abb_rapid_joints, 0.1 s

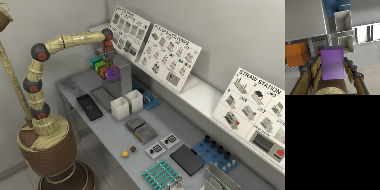R joints 11 4 13 77 -1 86 -4, 559 -110 389, -1 -2 -100, -13 -99 2, 53. Torso joints 151. Base. Camera -141 -1387 1398, 46 60 -65, 79 -62 -2
MoveAbsJ [11.4,4.0,13.2,76.8,-0.9,86.0,-4.0], vmax, fine, tool0;
g_MoveTo 52.8;
Set_torso [150.7];
Set_base [0.0,0.0,0.0];

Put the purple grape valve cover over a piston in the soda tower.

MoveAbsJ [7.8,5.9,12.7,74.8,0.0,86.7,-6.2], vmax, fine, tool0;
g_MoveTo 47.2;
Set_base [0.0,0.1,0.0];
